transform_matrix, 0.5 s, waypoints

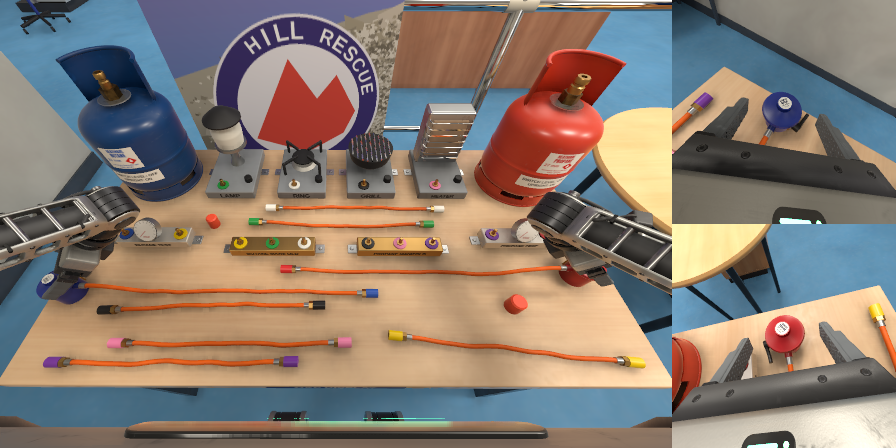R 383 -511 833, -1 -75 -66, -100 1 0, 94. L 355 545 831, -28 76 -58, 94 34 0, 95. Base. Head 0 54. Camera 113 0 1324, 58 0 -81, 0 -100 0
right matrix: -0.004 -1.000 -0.007 0.383 -0.657 0.008 -0.754 -0.511 0.754 0.002 -0.657 0.833; gripper: 0.094
left matrix: -0.201 0.940 -0.276 0.355 0.546 0.341 0.765 0.545 0.813 0.003 -0.582 0.831; gripper: 0.095
base: 0.000 0.000 0.000
head: 0.001 0.949

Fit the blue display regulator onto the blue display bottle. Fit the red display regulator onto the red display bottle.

right matrix: -0.004 -1.000 -0.006 0.385 -0.657 0.007 -0.754 -0.539 0.754 0.001 -0.657 0.793
left matrix: -0.200 0.940 -0.275 0.345 0.547 0.340 0.765 0.575 0.813 0.003 -0.582 0.793
